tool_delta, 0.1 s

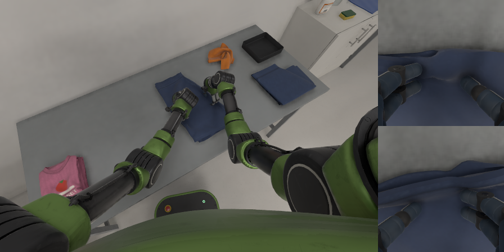R 116 851 595, 0 100 0, 60 0 -80, 47, tips 0 -33 146, 12 31 147, -12 31 147. L -45 851 497, 0 100 0, -53 0 85, 46, tips 0 32 146, 12 -31 147, -12 -31 147. Base. Camera 883, 0 90 44, 100 0 0

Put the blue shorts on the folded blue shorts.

R500500503500500500501t500500500i500500500m500499500 L500501502500500500501t500500500i500500500m500500500 B500500500
